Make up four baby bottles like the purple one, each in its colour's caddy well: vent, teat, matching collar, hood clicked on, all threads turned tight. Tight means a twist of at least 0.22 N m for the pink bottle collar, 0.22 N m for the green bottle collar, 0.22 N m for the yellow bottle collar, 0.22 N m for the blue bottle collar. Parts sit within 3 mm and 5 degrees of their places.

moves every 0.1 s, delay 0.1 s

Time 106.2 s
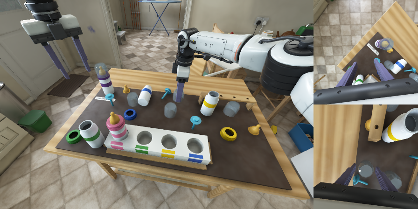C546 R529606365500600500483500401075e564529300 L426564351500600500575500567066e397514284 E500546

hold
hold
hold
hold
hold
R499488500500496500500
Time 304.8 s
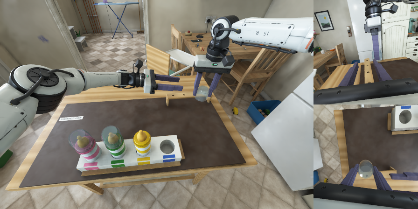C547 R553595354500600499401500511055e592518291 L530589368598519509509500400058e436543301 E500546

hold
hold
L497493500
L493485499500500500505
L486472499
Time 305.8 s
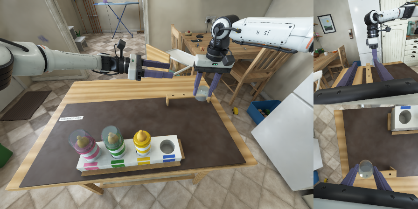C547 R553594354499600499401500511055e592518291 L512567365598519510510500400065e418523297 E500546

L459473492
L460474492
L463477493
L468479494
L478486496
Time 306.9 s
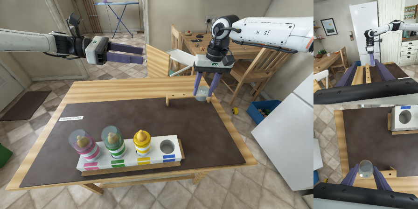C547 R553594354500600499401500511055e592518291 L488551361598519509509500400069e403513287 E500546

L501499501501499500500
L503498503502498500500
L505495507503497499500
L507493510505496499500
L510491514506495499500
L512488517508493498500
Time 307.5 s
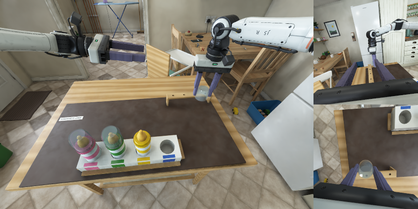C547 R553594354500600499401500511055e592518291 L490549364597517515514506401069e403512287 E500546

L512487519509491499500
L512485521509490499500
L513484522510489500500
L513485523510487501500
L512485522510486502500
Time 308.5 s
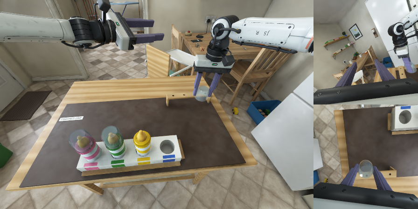C547 R553595354500600499401500511055e592518291 L503535385581512557548539422069e405510287 E500546

L504503501502488515500e504493499
L495507500499488516500e502494498
L467511510494483515500e495497496
L439514517490478512500e488498493
L427517513487477511500e486499491
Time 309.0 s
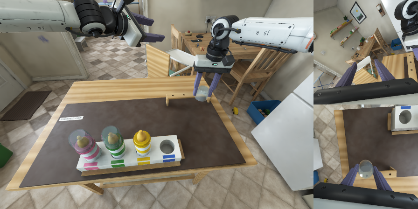C547 R553595354499600499401500511055e591518291 L499537388558532575555553435069e405508286 E500546

L428520502484479511500e486501491
L426522492481481511500e484502490
L424521483480482510500e482503489
L426521474479484509500e482503488
L433521465478487508500e483503488
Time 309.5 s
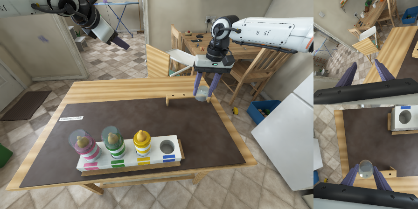C547 R553595354499600499401500511055e592519291 L455549386516566573568546443069e394509279 E500546

L441519459477489506500e485504489
L449516454477492505500e486504489
L455512452477495504500e487504489
L462509451478497503500e489503490
L469506452480498502500e490504491
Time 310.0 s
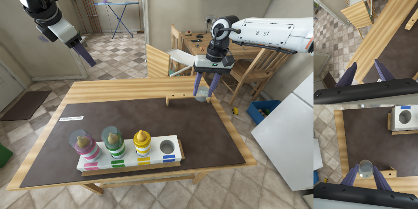C547 R553595354500600499401500511055e592519291 L428557365500589545573531438069e387511274 E500546

L474503455481499501500
L478501458483500500500
L482499463485501500500
L485498467487501500500
L488498473489501500500
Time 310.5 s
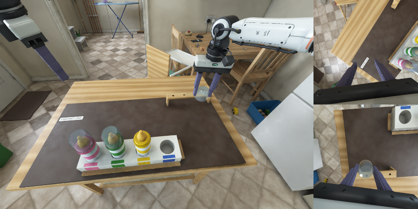C547 R553595354500600499401500511055e592519291 L415559341499599514572510431069e381513268 E500546

L491498479492502499500
L494498485494501499500
L496499491496500500500e499504501
hold
hold
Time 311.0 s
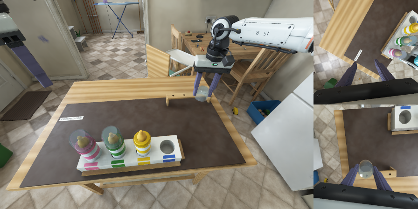C547 R553595354500600499401500511055e592519291 L410558331500600500570500429069e379514267 E500546

L500500500
hold
R499500499
R493496494500491500500
R485491487500480500500
R474484477500469500500
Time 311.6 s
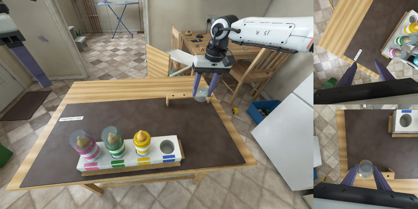C547 R549593352500600499400500497055e592517290 L410558331500600500571500429069e379514267 E500546

R465479469500461500500
R461477465500457500500
R460477464499456501500
R459477464499456501500
R459477465499456500500e485487501
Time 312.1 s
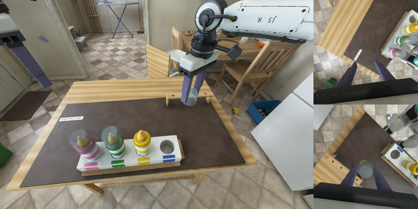C547 R529581334500600500432500426055e590511289 L410558331500600500571500429069e379514267 E500546

R459477464500456500500e481486502
R459477464500456500500
R460477464499457500500
R460478465499457500500
R458482464499456501500
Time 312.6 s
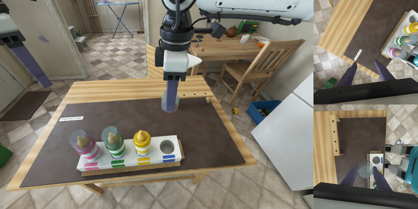C547 R509569316500600500501500400055e581506291 L410558331500600500571500429069e379514267 E500546

R458488463499456501500
R462504467500456500500e469502505
R469521473500457500500
R480528483500461500500
R491527492500467501500
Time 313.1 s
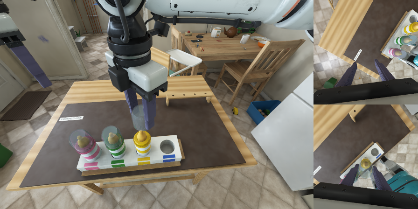C547 R488572299501600500578500438055e563508295 L410557331500600500571500429069e380514267 E500546

R498518498499479501500
R500507500499491500500
R500501500500497500500
R500501500
hold
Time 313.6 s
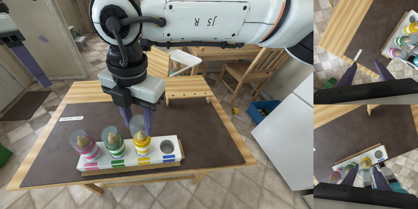C547 R488577298500600500589500455055e563512296 L410557331500600500571500429069e379514267 E500546

hold
hold
R501514499
R501526498501500500500
R501525499
R500517500
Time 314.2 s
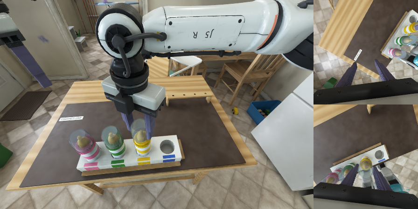C547 R488583298500600500589500455055e563515297 L410557331500600500571500429069e379514267 E500546

R500509500
hold
hold
R500505500
R500509500
R500511500
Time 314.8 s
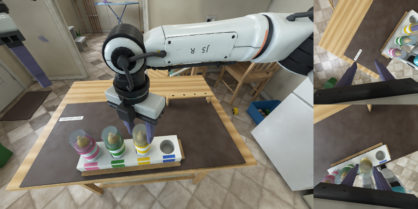C546 R488588298500600501589500455055e563517298 L410557331500600500571500429069e379514267 E500546

R500513500
R500513500
hold
R500513500
hold
R500512500
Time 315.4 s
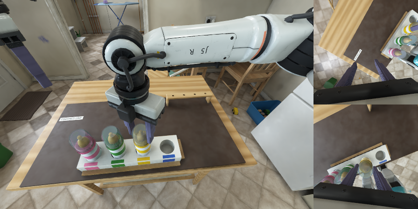C546 R488588298500600501589500455055e563518298 L410557331500600500571500429069e379514267 E500546

R500507501
R500502501500500500515
R500501501
R500501501500500500500
hold
R500498500 L500500499500502500500
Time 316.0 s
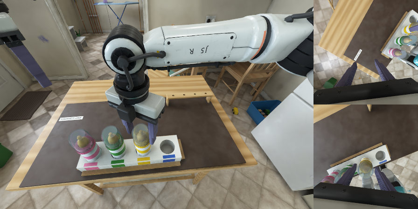C547 R488588298500600500589500455070e563518298 L410557331500600500571500429069e379514267 E500546

R500488500 L499500493500513500500
R500475500 L497500485500525500500
R503460500500498500500e503478493 L494500475500537500500
R510451499500495500500 L492500467500545500500
R525455498500494500500 L492500464500548499500
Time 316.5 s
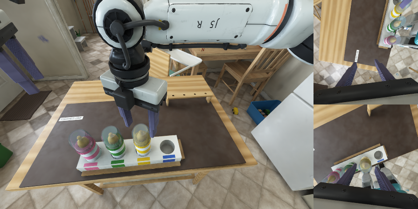C547 R490572298500600500591500458070e565510295 L408557321500600501525501403069e374517259 E500546

R541467497500493500500 L493500464499549500500
R551479497500492500500 L493500465499549500500e487509475
R556488497500491499500 L493500465499549500500e488509474
R558494496499491499500 L493500464499549500500e489508472
R557496496499492499500 L492500465499548500500e491505471
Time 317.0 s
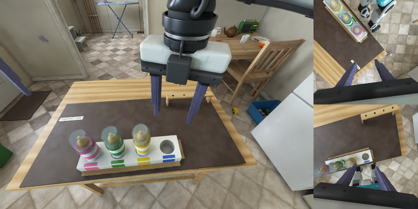C547 R517561296499600501596501472070e591509288 L404557301500600501438501422069e366523245 E500546

R550498496500493499500 L494500471499542500500e494501475
R542498497500494499500e534506480 L495500477499535500500e496500479
R538498498499495499500e531499476 L495500480499532500500e497500481
R544498497499494499500e534502472 L496500482499532500500e498500483
R551497496500493499500e536510469 L497500484500532500500e499499484
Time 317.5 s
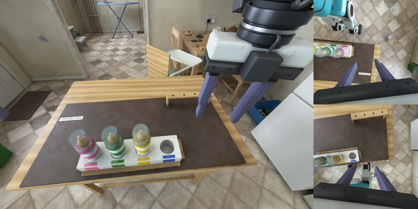C547 R541559294499600501599501484070e612512275 L401558288501600500402501480069e364524232 E500546

R554497496500492499500e535515467 L499500489500522501500e500499490
R552496496500492499500e530516467 L500500496499509501500
R542497497499493499500e522514474 L499500500499503500500
R531498498499494499500e515509480 L499500500
R518499500500496499500
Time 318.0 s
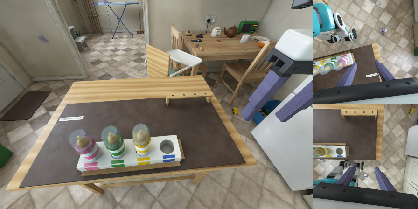C547 R565558292499600500600501498070e626520259 L400557286500600500400500501069e363524230 E500546

R508500500
hold
R500500500500500499500
hold
hold
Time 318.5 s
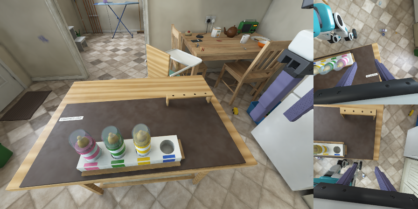C547 R568558292500600500600500500070e627520257 L400557286500600500400500501069e363524230 E500546

R500500501500507500500 L500500500500493500500
R500500501500515500500 L500500500500485500500
R500500500500528500500 L500500500500471500500
R500500500500541500500 L500500500500459500500
R500500500500546500500 L500500500500454500500
